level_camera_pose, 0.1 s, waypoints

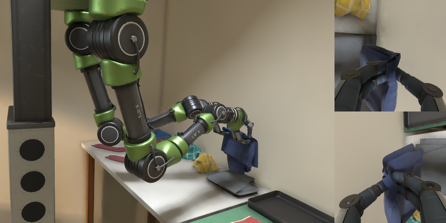R 357 334 1207, 56 73 40, -62 69 -37, 3, tips 0 -9 144, 12 11 146, -12 12 146. L 290 336 1310, 59 73 35, 61 -68 41, 2, tips 0 10 144, 12 -9 145, -12 -9 146. Base. Camera 1376, 1 20 98, 100 -6 0
R589584552556573540438569463003t500500500i500500500m500500500 L573584578559573535561432541002t500500500i500500500m500500500 B500500500

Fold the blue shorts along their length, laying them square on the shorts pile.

R596584556556573540438569463000t500526484i500481490m500479490 L579584581559573535561432541000t500476486i500518491m500520491
